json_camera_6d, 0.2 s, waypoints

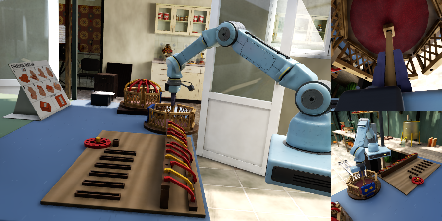R 34 -38 1443, -7 98 21, 20 -19 96, 11. Base. Camera 393, 7 -97 -21
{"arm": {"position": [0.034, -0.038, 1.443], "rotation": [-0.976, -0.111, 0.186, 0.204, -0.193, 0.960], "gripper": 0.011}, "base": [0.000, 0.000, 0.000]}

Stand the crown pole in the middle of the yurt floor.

{"arm": {"position": [0.034, -0.032, 1.444], "rotation": [-0.976, -0.111, 0.185, 0.204, -0.193, 0.960], "gripper": 0.000}, "base": [0.000, 0.000, 0.000]}
